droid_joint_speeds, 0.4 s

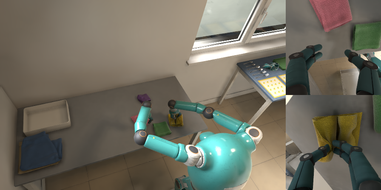R joints 97 -6 -96 27 93 -90 -19, 509 42 56, 0 -35 -94, 32 89 -33, 2, tips 0 -14 145, 12 5 145, -12 5 145. L joints 82 79 -77 94 -83 81 -71, 471 371 158, 0 1 -100, -24 -97 -1, 58, tips 0 38 145, 12 -37 147, -12 -37 147. Torso joints 486. Base. Camera -354 760 1567, 60 -25 -76, -32 -95 7

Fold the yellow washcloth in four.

[0.00, 0.33, 0.10, 0.57, 0.00, 0.24, 0.23, 0.57, 0.000, -0.119, 0.035, 0.000, 0.120, 0.025, 0.000, 0.121, 0.025, 0.00, 0.00, 0.00, 0.00, 0.00, 0.00, 0.00, 0.54, 0.000, 0.000, 0.000, 0.000, 0.000, 0.000, 0.000, 0.000, 0.000, 0.000, 0.000, 0.000, 0.000]
